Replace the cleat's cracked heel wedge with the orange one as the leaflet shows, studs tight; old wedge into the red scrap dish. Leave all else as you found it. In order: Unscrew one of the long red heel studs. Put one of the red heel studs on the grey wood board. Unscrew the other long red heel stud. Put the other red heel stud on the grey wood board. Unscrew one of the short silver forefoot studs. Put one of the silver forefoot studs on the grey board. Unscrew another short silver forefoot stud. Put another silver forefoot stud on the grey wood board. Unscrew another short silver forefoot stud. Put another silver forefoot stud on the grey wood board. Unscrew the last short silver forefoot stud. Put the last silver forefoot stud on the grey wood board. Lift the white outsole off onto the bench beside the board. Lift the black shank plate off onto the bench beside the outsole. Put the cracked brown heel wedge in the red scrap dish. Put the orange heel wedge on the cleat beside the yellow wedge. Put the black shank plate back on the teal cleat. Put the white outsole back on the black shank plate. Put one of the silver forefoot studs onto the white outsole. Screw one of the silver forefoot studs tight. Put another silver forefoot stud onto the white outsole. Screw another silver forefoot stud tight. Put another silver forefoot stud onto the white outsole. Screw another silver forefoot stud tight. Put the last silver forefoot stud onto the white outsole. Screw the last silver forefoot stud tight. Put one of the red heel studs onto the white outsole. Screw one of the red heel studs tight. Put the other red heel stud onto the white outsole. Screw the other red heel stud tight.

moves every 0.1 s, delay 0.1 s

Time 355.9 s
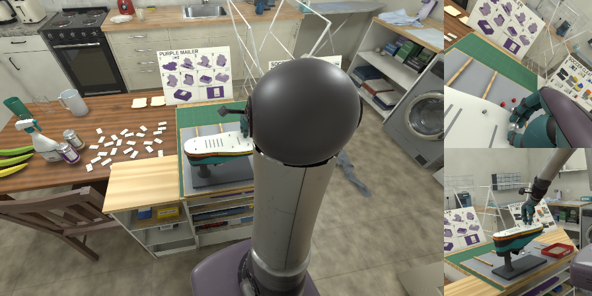C549 R526634391499600500504500600010t515532624i523558625m506557625r490543556l478542551e522530292

R500501499500538499500
R500500499500541498500
R500500499500549498500
R500500499500558498500
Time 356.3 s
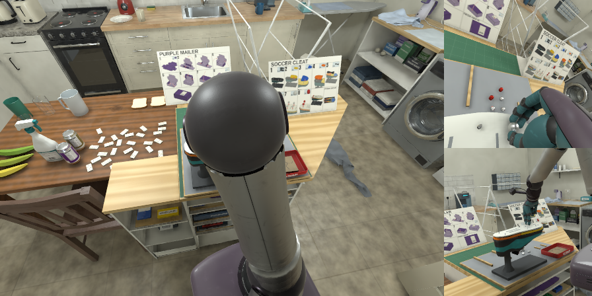C549 R526634391499600499544501590010t515532624i523558625m506557625r490543556l478542551e505534292

R500499498500566499500
R500500498500569499500
R500500498500570499500
R500500499500571499500
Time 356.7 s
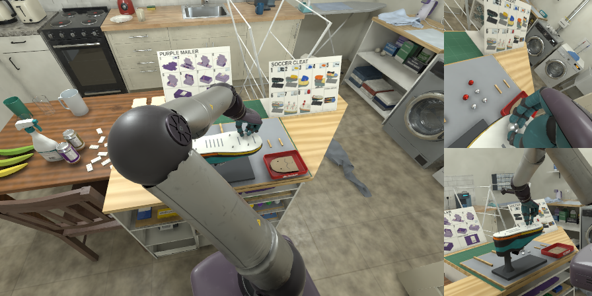C549 R527634391499600500591501542010t515532624i523558625m506557625r490543556l478542551e481549298

R500500499499571499500
R500500499499571500500
R500500499499571500500
R500500499499568500500
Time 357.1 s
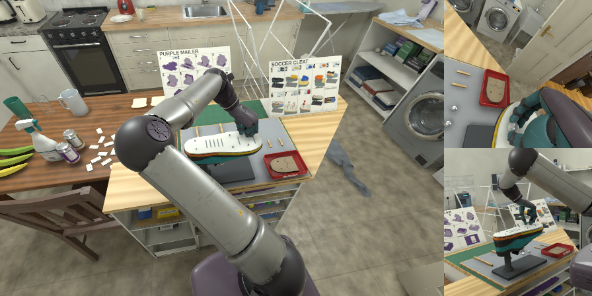C549 R527634391500600501593500464010t514532624i523558625m506557626r490543556l478542551e473565315

R500500499499550500500
R500500499499529501500
R500500499499512501500
hold
